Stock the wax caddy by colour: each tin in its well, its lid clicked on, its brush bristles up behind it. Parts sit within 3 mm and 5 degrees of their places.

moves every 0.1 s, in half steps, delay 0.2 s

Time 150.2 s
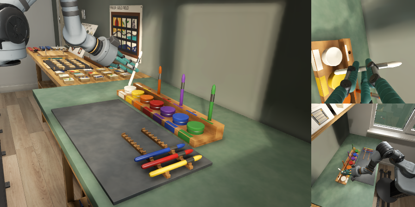C520 R477554508565548558499424565019e421465447

R519498536521512471500
R521500532521512475500
R522502526516510484500
R521504519509506492500
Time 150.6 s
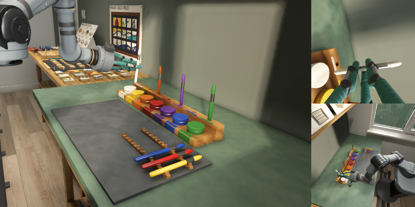C520 R480552519580521557484417553019e417481461

R514502508
hold
hold
R500502500
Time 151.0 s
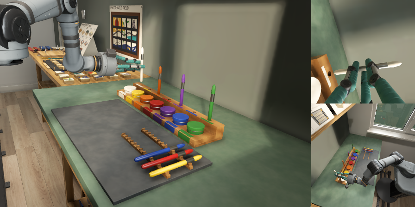C520 R483553523584509554480414547019e417490466

R502504501
R502514501
R500524500499500502500
R500526500
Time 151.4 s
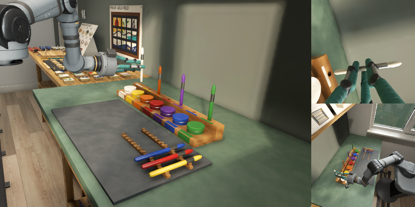C520 R484553523584510554480414547019e418490466

R500524500
R500528500
R500534500
R500534500
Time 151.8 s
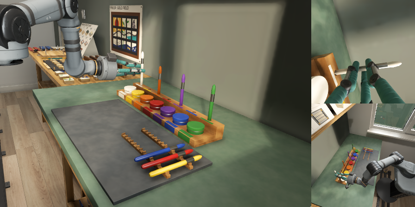C520 R484558523584510554480414548019e418494467

R500530500
R500522500
R500514500
hold
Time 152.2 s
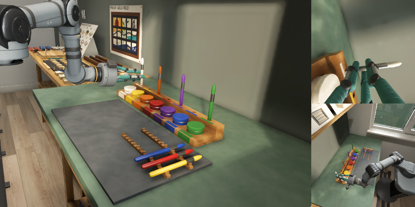C520 R484565523584510554480414548019e418501469

hold
R501502498497500501511
hold
R501502498500500500500
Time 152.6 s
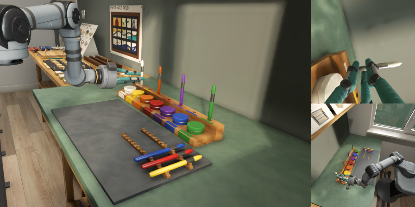C520 R484567523584510554480414548019e418503469

hold
R497498498
R488498493
R477498485499500502500
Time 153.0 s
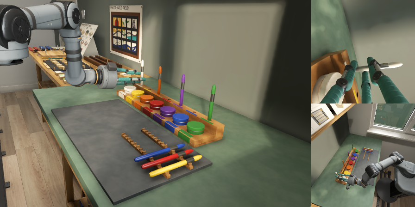C520 R484567523584511554480415548030e418503469

R469496473493498505500
R470496460486496508500
R485498446480498516500
R502500432477500524500
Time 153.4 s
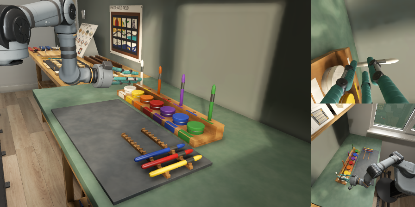C520 R478567518582515554482416551030e415499468

R512502422477502528500
R518504416479504529500
R522504416482506531500
R522504416483506534500
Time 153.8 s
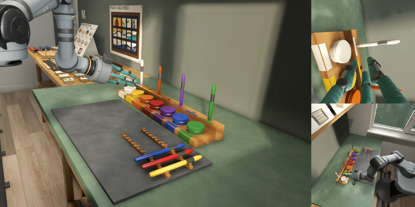C520 R478567503578538551496423564030e418483460

R521502413485506535500
R522502409488506534500
R522502404488506534500
R524502401487504536500
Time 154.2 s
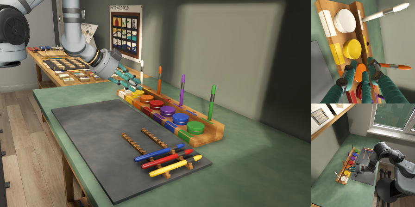C520 R482567485568561542517432571030e426467446

R527502396487504536500
R526502393486502533500
R525502395487500532500
R525504395485498531500
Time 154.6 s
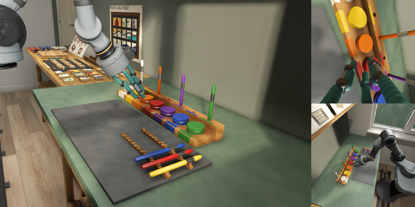C520 R486568466553577535534443575030e435455425

R526504393483498530500
R527504391482496529500
R526506393483492527500
R527508396483490527500
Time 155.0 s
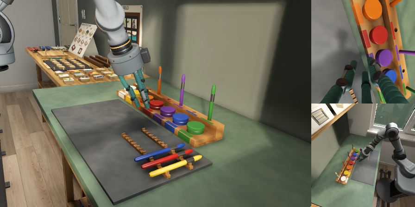C520 R492569440531592524545463581030e441452405

R527510396481490526500
R527512396477490524500
R525512395475490525500
R527514396476490523500
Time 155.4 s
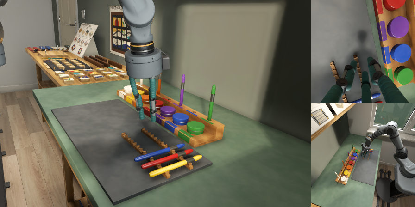C520 R497571417511599513544484588030e449456393

R526514400480498519500
R523514410483504513500
R518510435489506508500
R512508463495508502500
